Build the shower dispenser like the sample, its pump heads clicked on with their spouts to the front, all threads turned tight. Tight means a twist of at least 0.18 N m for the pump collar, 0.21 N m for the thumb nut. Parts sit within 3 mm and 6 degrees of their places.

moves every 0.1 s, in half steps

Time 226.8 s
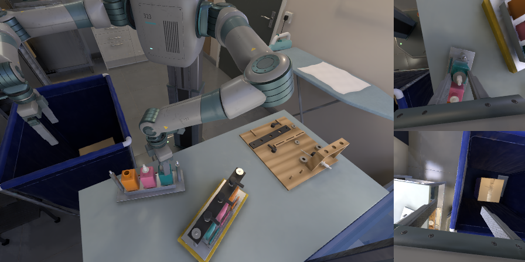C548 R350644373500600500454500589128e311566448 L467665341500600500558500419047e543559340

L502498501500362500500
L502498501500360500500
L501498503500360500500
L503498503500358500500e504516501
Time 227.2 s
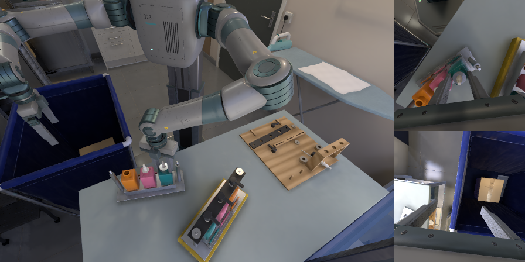C548 R350644373500600500454500589128e311566448 L467665341500600500596500472047e544561340

L503498503498358499500
L504500501498358499500
L501500503500360500500
L502498501500360500500e506518502
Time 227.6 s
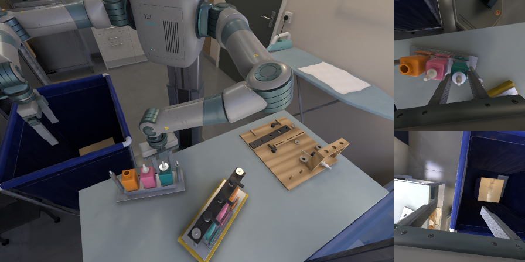C548 R350644373500600500454500589128e311566448 L467665341500600500584500555047e546564340

L502498501500360500500
L502498501500360500500
L501498503498360499500
L503500503498358499500e501522503
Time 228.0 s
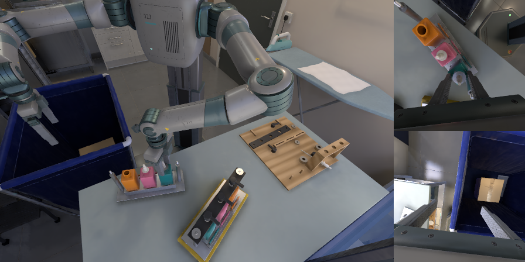C548 R350644373500600500454500589128e311566448 L467665341500600500522500597047e547567341

L501500503500358500500
L502498501499358502500e503520503
L502498501499360502500
L503498503500360500500e501518503
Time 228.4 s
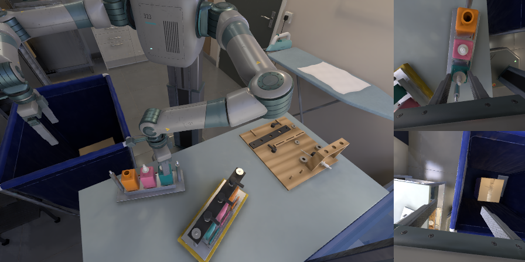C548 R350644373500600500454500589128e311566448 L467665341500600500456500590047e548570341

L503498503500360500500
L502498501500360500500
L501500503500360500500e503520503
L501500503500358500500
